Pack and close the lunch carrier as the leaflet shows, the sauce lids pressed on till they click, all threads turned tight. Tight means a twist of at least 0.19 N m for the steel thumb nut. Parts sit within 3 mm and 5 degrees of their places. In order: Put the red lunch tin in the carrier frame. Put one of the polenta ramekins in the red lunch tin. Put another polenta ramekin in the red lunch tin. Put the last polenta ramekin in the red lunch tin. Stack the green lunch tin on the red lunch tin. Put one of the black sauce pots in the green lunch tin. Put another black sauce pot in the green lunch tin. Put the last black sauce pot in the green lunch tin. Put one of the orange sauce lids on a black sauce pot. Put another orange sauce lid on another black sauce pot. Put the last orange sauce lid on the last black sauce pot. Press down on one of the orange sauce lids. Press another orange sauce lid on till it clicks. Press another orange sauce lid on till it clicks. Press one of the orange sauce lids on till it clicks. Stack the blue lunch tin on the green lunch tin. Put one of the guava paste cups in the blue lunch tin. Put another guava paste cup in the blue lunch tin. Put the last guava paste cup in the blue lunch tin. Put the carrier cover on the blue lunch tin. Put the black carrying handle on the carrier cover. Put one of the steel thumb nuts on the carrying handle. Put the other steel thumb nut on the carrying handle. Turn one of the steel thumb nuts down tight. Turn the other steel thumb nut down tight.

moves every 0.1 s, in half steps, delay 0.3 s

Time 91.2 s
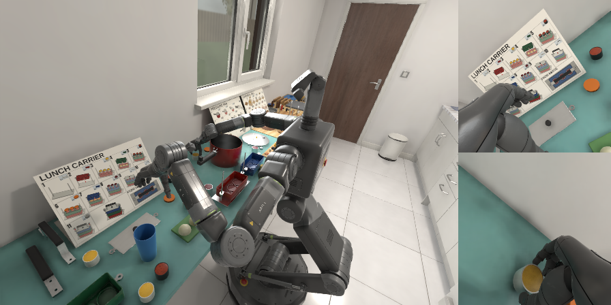C530 R460679539500600500414500551031t515515625i515577626m506544575r490540566l478539559e555611550 L446627394500600501584500446096t515512623i521394624m504394625r487393622l472396602e514620336

Rt500505499i500494499m500500499r500500499
Rt501511498i501489497m501500497r500500497l501501498
R503496500t501515498i501485497
R503486500i501487497m500500497r500500497l501501497
R503474500t500516498i501487498m500500497r500500497
R503460500501498502500m500500497r500500497l501500498
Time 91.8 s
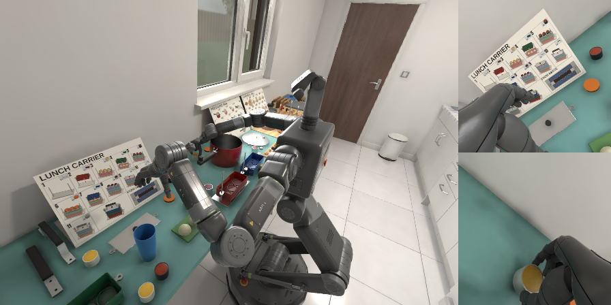C530 R460679539500600500414500551027t515517624i515573625m506544573r490540565l479539558e555611550 L446627394500600501584500446096t515512623i521394624m504394625r487393622l472396602e514620336

R504448499501494502500t501515498m500500497r500500497l500500498
R505432496500492500500t501514498i502485497m500500497r500500497l500500498
R509418496499490498500
R517406490500486500500m500500497r500501497l500501498
R525400484500484500500
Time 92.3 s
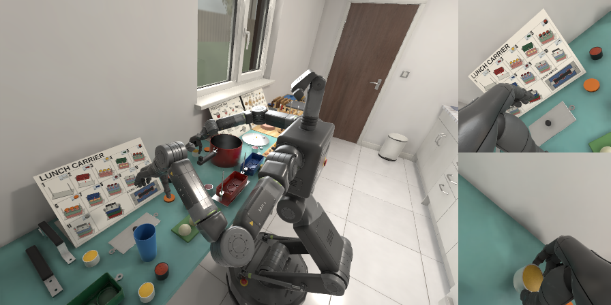C530 R460668538500600501412500548025t515518624i515574625m506544568r490540560l479540555e556605552 L446627394500600501584500446096t515512623i521394624m504394625r487393622l472396602e514620336

R537400473500482500500m500500497l500501498
R548408464500480500500
R563428454500480500500m500501498r500501499l500501498
R572444447499480498500
R582464439499478498500
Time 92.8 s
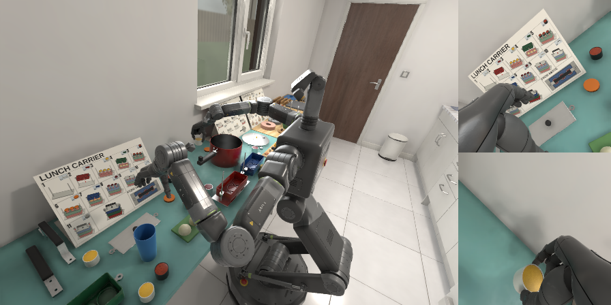C530 R467643533500600501406499534026t515518624i515573625m506544564r490541557l478541552e563592559 L446627394500600501584500446096t515512623i521394624m504394625r487393622l472396602e514620336

R584482436499478498500r499501499
R583494434499478498500
R580502433499478498500
R576508434500478500500
R573514431500480500500
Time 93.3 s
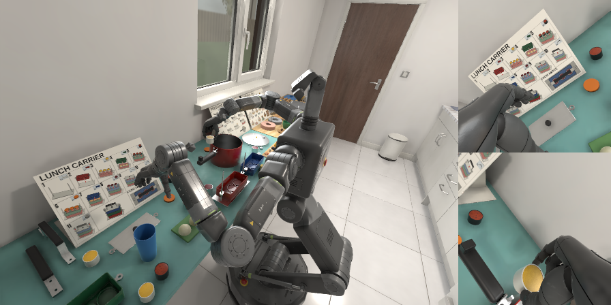C530 R488635516500600501401500515026t515518624i515573625m506545563r490542556l478542551e573587565 L447627394500600501584500446096t515512623i521394624m504394625r487393622l472396602e514620336

R570518426499480498500
R565524420499478498500
R558532417499478498500
R550540416499480498500
R542546415499482498500
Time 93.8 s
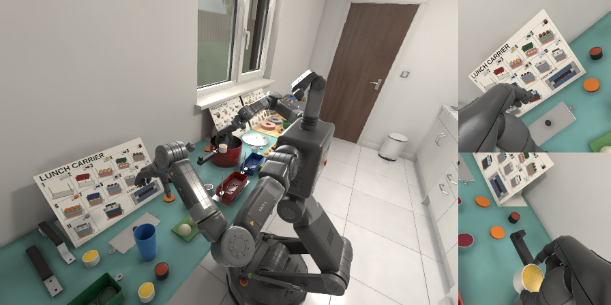C530 R505638499499600501400499498026t515518624i515573625m506545563r490542556l478542551e575587567 L447627394500600501584500446096t515512623i521394624m504394625r487393622l472396602e514620336

R536550417498482501500
R530554423498484501500
R526552434500488500500
R520548453499492498500
R511540472500494500500
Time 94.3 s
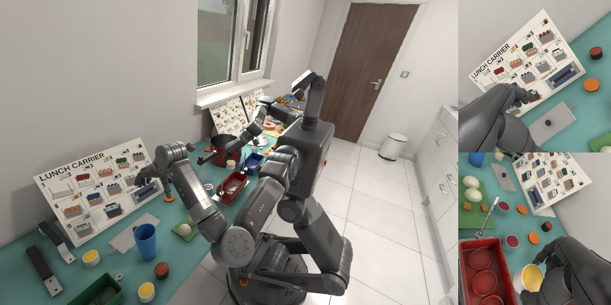C530 R516651477499600500402499480026t515518624i515573625m506545563r490542556l478542551e564594560 L447627394500600501584500446096t515512623i521394624m504394625r487393622l472396602e514620336

R506524488500496500500
hold
hold
R501498502
hold
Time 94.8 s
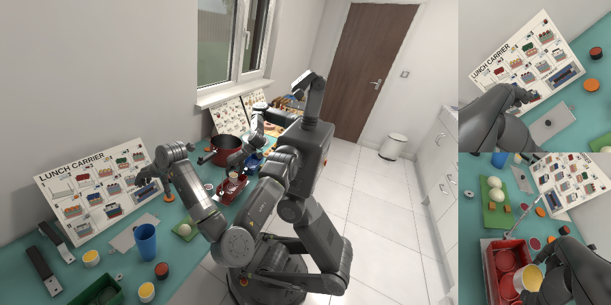C530 R520661468500600501403500474026t515518624i515573625m506545563r490542556l478542551e556602552 L447627394500600501584500446096t515512623i521394624m504394625r487393622l472396602e514620336

hold
hold
R500500503
hold
R501498502
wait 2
R504500499
R506504498
R506512498
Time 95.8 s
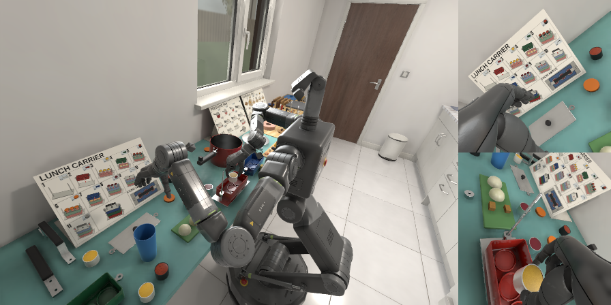C530 R520661468500600501403500474026t515518624i515573625m506545563r490542556l478542551e556602552 L447627394500600501584500446096t515512623i521394624m504394625r487393622l472396602e514620336

R503520500
R501530502
R501538502
R501538502
R501532502
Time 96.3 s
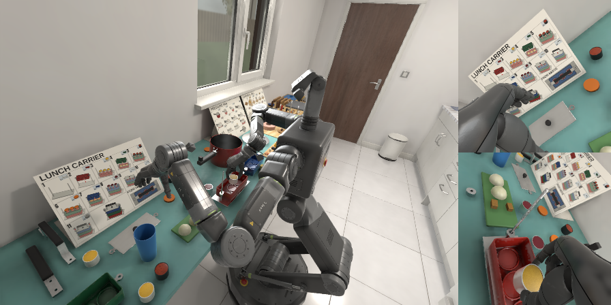C530 R520665467500600501403500474026t515518624i515573625m506545563r490542556l478542551e556604552 L447627394500600501584500446096t515512623i521394624m504394625r487393622l472396602e514620336

R501526502
R500520500
R500514500t502514498r500501500
R501508502
R501504502
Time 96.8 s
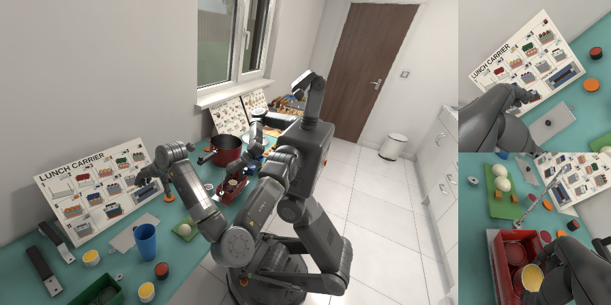C530 R520674467500600501403500474026t515518624i515573625m506545563r490542556l478542551e556611551 L447627394500600501584500446096t515512623i521394624m504394625r487393622l472396602e514620336

hold
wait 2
Lm500501500
Li498500500m500515500r500508501l500501501
Li496500500m500547485r500538496l502520507
Li495500500m501556465r502563471l505552499
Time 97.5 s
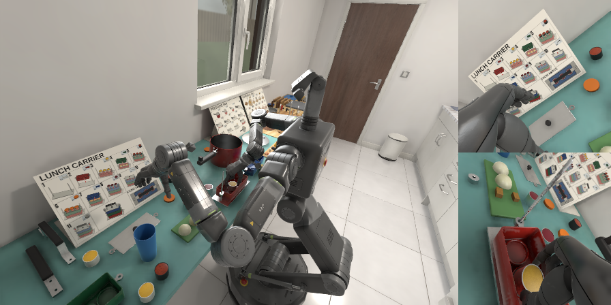C530 R520676467500600501403500474026t515518625i515573625m506545563r490543556l478542551e557612551 L447627394500600501584500446096t515512623i521394624m504394625r487393622l472396602e514620336

Li496500500m502544453r502555450l507563472
Lm502519463r502529450l505543453
Lr501507474l502516460
Lm501501493r501501494l500501483
Lr501500498l501500497
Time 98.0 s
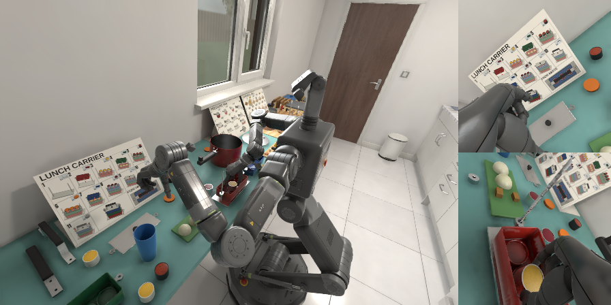C530 R520676467500600501403500474026t515518625i515573625m506545563r490543556l478542551e557612551 L447627394500600501584500446072t515512623i516395624m506455581r490460577l479461581e514620336

Rt501507499i501493499 L503500490t500495501i500510501r500499496l501499496
Rt500501500i500499500 L505506469498500501500t500489502i500516502
Rt500499500i500501500 L506514441497500502500t500489501i500516501
Rt500498500i500502500 L509520414495498504500t500487500i500513500
R501492502t500498500i500502500 L511526397492498503500t500490500i500504500
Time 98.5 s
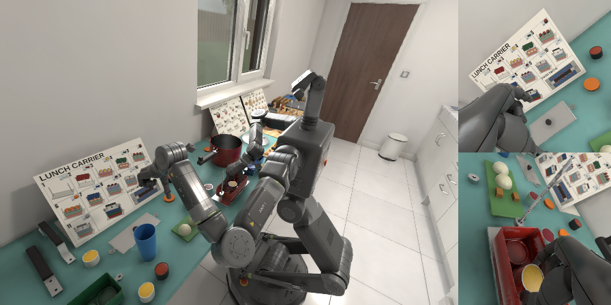C530 R520676467500600500403500474027t515517624i515573625m506545563r490543556l478542551e557612551 L447627392500600501584500446066t515510624i515400625m506456574r490460567l479461561e515621336

R501480502t500497500i500503500 L512528394491498504500t500489500i500505500
R501468502500500503500 L511532397491498504500t500490500i500512499m500500499r500500499
R501462502t500499500i500502500m500499505r500500503l500499501 L511538397489498506500t500499500i500502500m500501500r501500500e544532500
R500454503500502500500t500501500m500500506r500500504l501498505 L509544401489498506500t500498500i500502500r501500500
R498444507500508500500i500501500m500500507r500499503l500498504 L510552406489498506500t500501500i500495501m500500501r500500501
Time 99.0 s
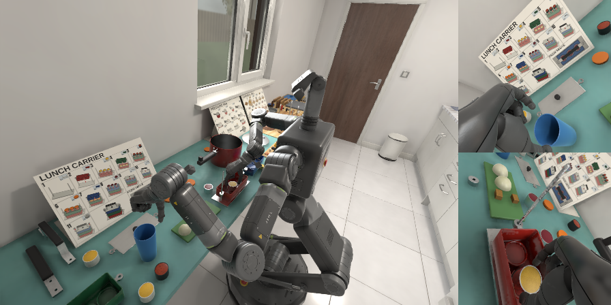C530 R520672467499600500403499474032t515513625i515577625m506545563r490543556l478542551e556610552 L449635365496600495585501448038t515490625i515418625m507456574r490460566l479460559e525637337

R489436518500516500500m500500506r500498506l501499506 L509566414491498504500t500499500i500498500r499500500
R476432538500524500500m500499505r500499504 L507576428491498504500
R461442558499530498500l501500504 L506582444491500504500
R453464577499534498500m500500502r500500502 L506586461491500504500
R461480588500536500500 L503576478
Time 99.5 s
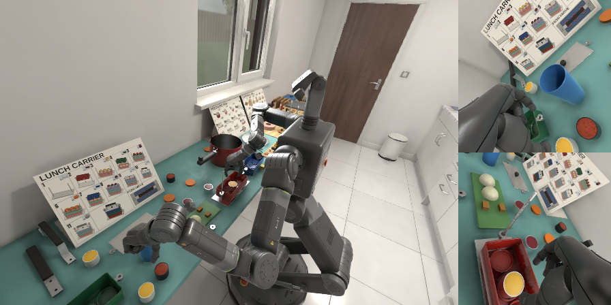C530 R518659469499600500402499482032t515514625i515578625m506544571r490541562l478540556e556603552 L451649342492599488586500449037t515489625i515418626m507456574r490460566l479460559e535644338

R483480595500538500500 L500562490497498502500
R508476591500538500500r500499501 L499540498497498502500
R527474587500536500500 L501516502
R540470585500536500500r500499501
R548468586500536500500
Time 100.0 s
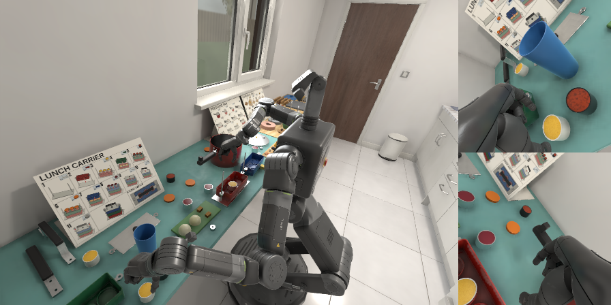C530 R510651491500600500401500514032t515514625i515579625m506544574r490541565l479540559e564596560 L452669334490598483586500450037t515489625i515417625m507456574r490460566l479460559e544652342

R552468581500534500500
R553468575500530500500
R546474563502524499500
R537480550502516499500e553480518
R523486531500508500500e537484510
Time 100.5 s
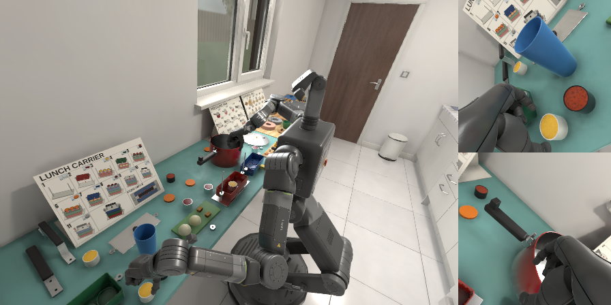C530 R523642514499600499412499547032t515514625i515579625m506544574r490540566l479540559e585591572 L452670334489598482587500450037t515489625i515417625m507456574r490460566l479460559e545653343

R511494514e514498502
Re500504500
hold
hold
hold
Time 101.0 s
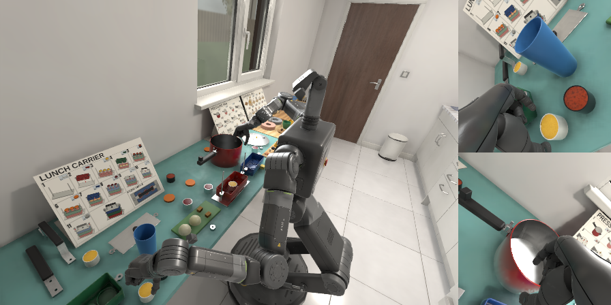C530 R529639521499600500416499554032t515514625i515579625m506544574r490540566l479540559e593589575 L452670334490598482587500450037t515489625i515417625m507456574r490460566l479460559e545653343

hold
R501500504 L501496504
hold
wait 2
L503510500
L503522500500502500500
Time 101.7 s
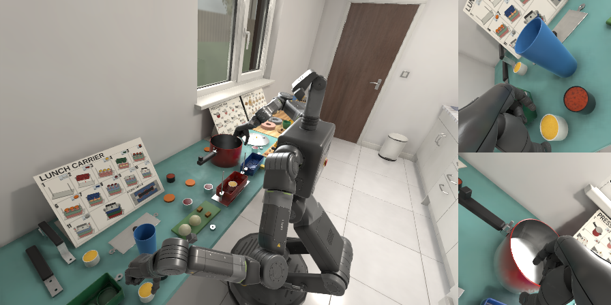C530 R529639521499600500416499554032t515514625i515579625m506544574r490540566l479540559e594589575 L452670334489598482587500450037t515489625i515417625m507456574r490460566l479460559e545653343

L503530500
L500530500
L500526500
L500518503
L500510503
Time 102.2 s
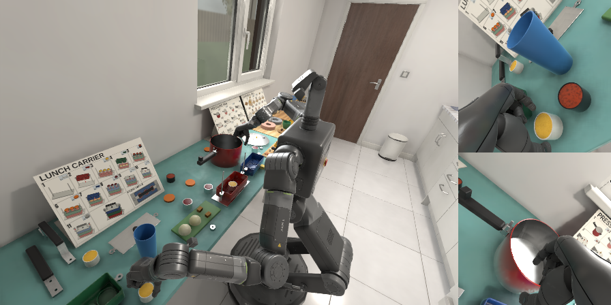C530 R529639521499600500416499554032t515514625i515579625m506544574r490540566l479540559e594589575 L452675334489598482586500449037t515489625i515417625m507456574r490460566l479460559e546654344

hold
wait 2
Lt500495500i500505500
hold
Li500505500
Lt500496500i500505500
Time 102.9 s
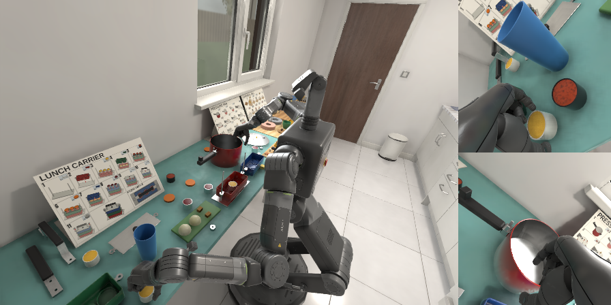C530 R529639521499600500416499554032t515514625i515579625m506544574r490540566l479540559e594589575 L452679334489598482586500449037t515489625i515417625m507456574r490460566l479460559e547656345

Lt500496500i500505500
Li500505500
Lt500499500i500501500
Lt500494499i500506499m500500499r500500499
Lt501488498i501511498m500500497r500500497l500500497
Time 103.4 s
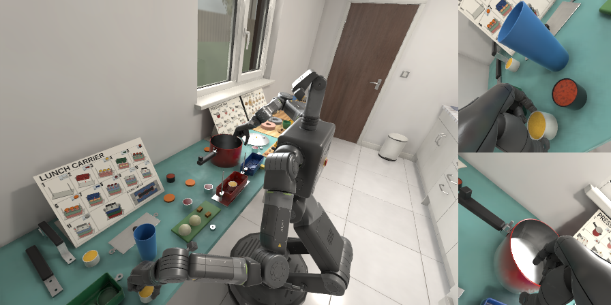C530 R529639521499600500416499554032t515514625i515579625m506544574r490540566l479540559e594589575 L452679334489598482586500449028t515483625i515425626m507456574r490460566l479460559e547656345

Lt501485497i502514497
L501490502m500500497r500500497
L501480502t500485497i501516497m500500497r500500497l501499498
L501466504i501515497m500500497l501499498
L503456508500504500500m500500497r500500497l501499498
L511446514500510500500m500500497r500499497l500500498
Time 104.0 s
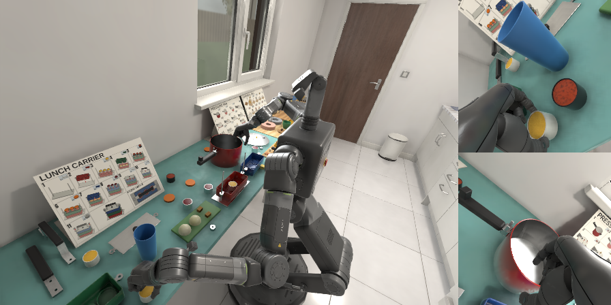C530 R529639521499600500416499554032t515514625i515579625m506544574r490540566l479540559e594589575 L452678334489598482586500449025t516482624i516426625m507456571r490460563l479460557e547655345

L523442528499514498500
L539448546499518498500m500500497r500499497l500500498
L553460565500524500500
L564478577502528499500m500500497r500499498l500499498
L568492582502530499500
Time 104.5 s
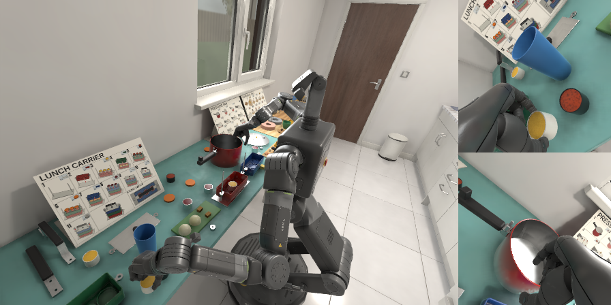C530 R529639521499600500416499554032t515514625i515579625m506544574r490540566l479540559e594589575 L455667337488598483583500444025t515481624i515426625m507456567r490460559l479459554e546652342

L568502582502530499500
L568508582502530499500t501486497m500499499r500499499
L565512579502528499500
L561518572502524499500
L548522559502518499500
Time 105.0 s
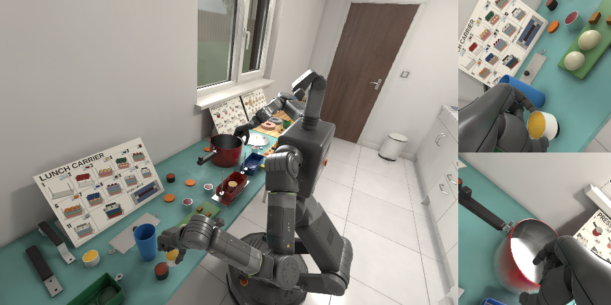C530 R529639521499600500416499554032t515514625i515579625m506544574r490540566l479540559e594589575 L471662356484598486567500426025t515481624i515426625m507456564r490459557l478459551e556655344

L535526544502512499500
L519520526
L507510512500502500500
hold
L500498500
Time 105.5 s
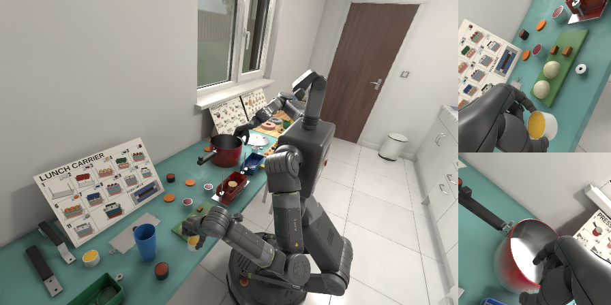C530 R529639521499600500416499554032t515514625i515579625m506544574r490540566l479540559e594589575 L485667372482598489551500414026t515482624i515426625m507455563r490458556l478458551e567660349

hold
B500497500
B500488500
B500475500
B499462500
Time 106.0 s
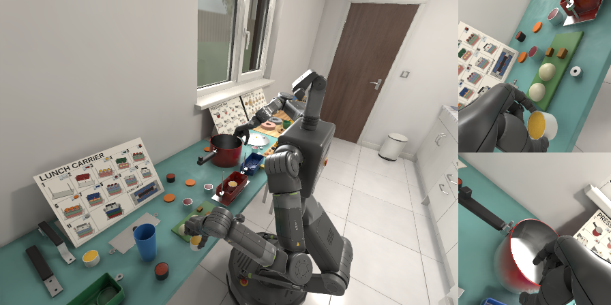C530 R529639521499600500416499554032t515514625i515579625m506544574r490540566l479540559e594589575 L486669373482598490551500414026t515482624i515426625m507455563r490458556l478458551e569660351

B499451500
B499444500
B499439501
B499438501
B500440500
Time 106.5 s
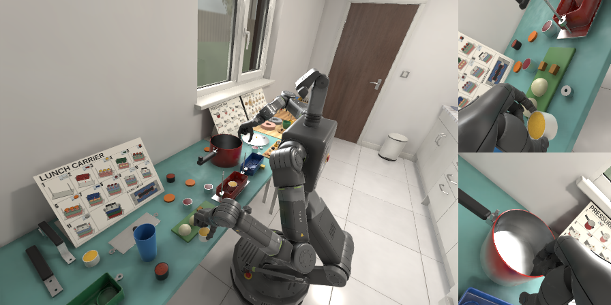C530 R539639537499600500416499554032t515514625i515579625m506544574r490540566l479540559e607589594 L496668389482598490551500414026t515482624i515426625m507455563r490458556l478458551e581660369

B500445500
B500452500
B499462500
B499473500
B500486500
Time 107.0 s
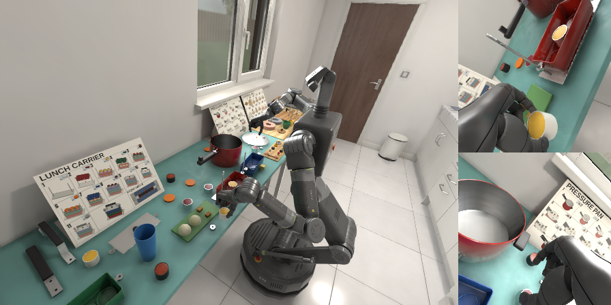C530 R557639564499600500416499553032t515514625i515579625m506544574r490540566l479540559e622589619 L514668416482598489551500414026t515482624i515426625m507455563r490458556l478458551e598660395

hold
hold
Lt502485498r499499500
hold
hold
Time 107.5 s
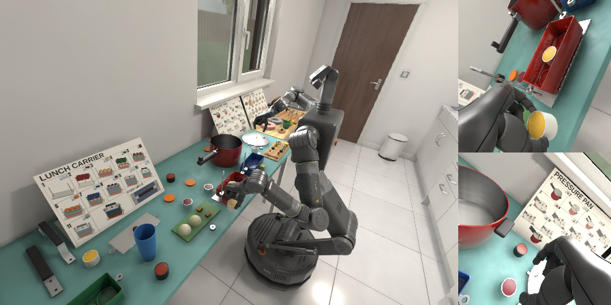C530 R562639572499600500416499554032t515514625i515579625m506544574r490540566l479540559e626589626 L519669424482598490551500414026t515482624i515426625m507455563r490458556l478458551e602660401

hold
hold
hold
L503498500
L520496497500502500500
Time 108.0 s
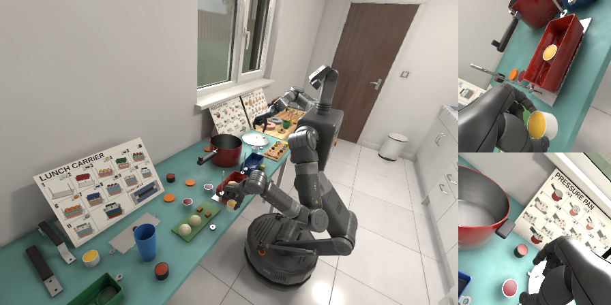C530 R562639572499600500416499554032t515514625i515579625m506544574r490540566l479540559e627589626 L519668424482598490551500414026t516481624i515426625m507455563r490457556l478458551e602660401

L539488496500504500500
L548466512500506500500
L544442532500508500500
L515430554499510498500
L483428565499512498500
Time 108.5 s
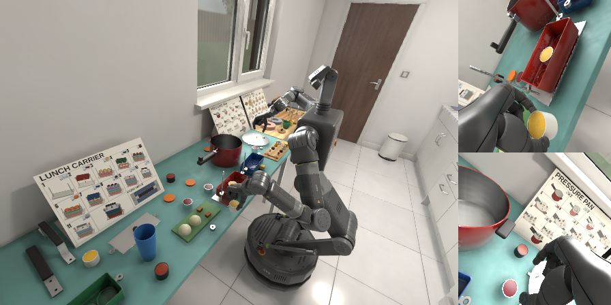C530 R562639572499600500416499554032t515514625i515579625m506544574r490540566l479540559e627589626 L523668423482598490550500413026t516481624i515426625m507455563r490457556l478458551e606660402

L464432569500512500500
L458442568502512499500
L457454569502510499500
L457472569500510500500
L462506560500510500500
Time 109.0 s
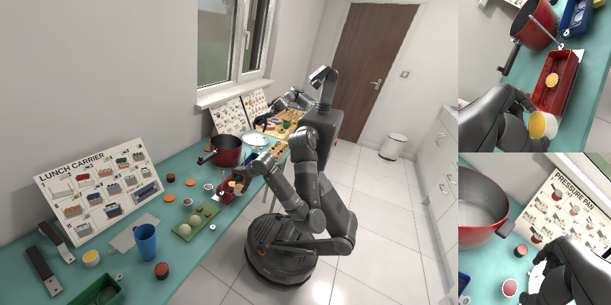C530 R562639572499600500416499554032t515514625i515579625m506544574r490540566l479540559e627589626 L524649438481598491540500409026t516481624i515426625m507455563r490457556l478458551e586652391

L468538548501508502500t500486497
L481556531501506502500
L490560517501506502500
L498552507
L500538503501502502500
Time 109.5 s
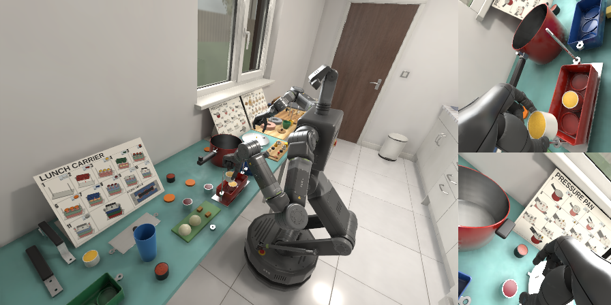C530 R562639572499600500416499554032t515514625i515579625m506544574r490540566l479540559e627589626 L514650453481598493533500405026t516481624i515426625m507455563r490457556l478458551e573646389

L500520503
hold
L501500502
hold
L501500502
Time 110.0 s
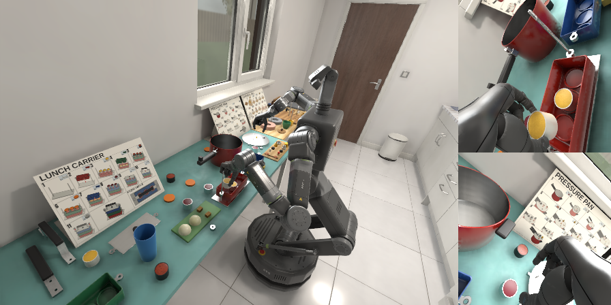C530 R562639572499600500416499554032t515514625i515579625m506544574r490540566l479540559e627589626 L513661455480598494530500405026t515482624i515426625m507455563r490457556l478458551e578649390

L500510503
L501522504
L501536504
L500542503
L500540503
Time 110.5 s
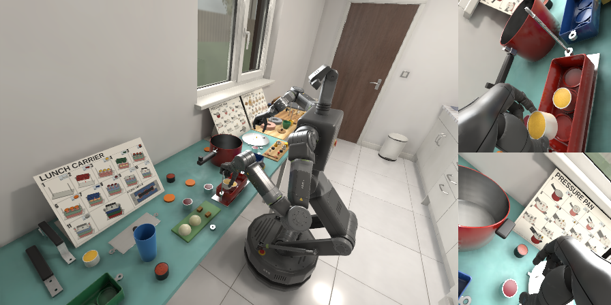C530 R562639572499600500416499554032t515514625i515579625m506544574r490540566l479540559e627589626 L513663455480598494530500405026t515482624i515426625m507455563r490457556l478458551e579650391

L501534502
L501526502
L501518502
L500512500
L500508500
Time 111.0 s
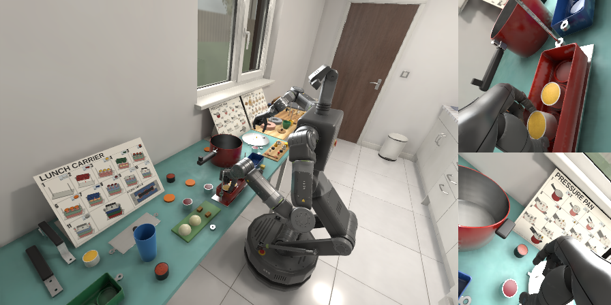C530 R562639572499600500416499554032t515514625i515579625m506544574r490540566l479540559e627589626 L513673455480598494530500405026t515482624i515426625m507455563r490457556l478458551e584653392

L501504502
hold
hold
L498500501500502500500t500489498i501512498
Lt500496500i500504500
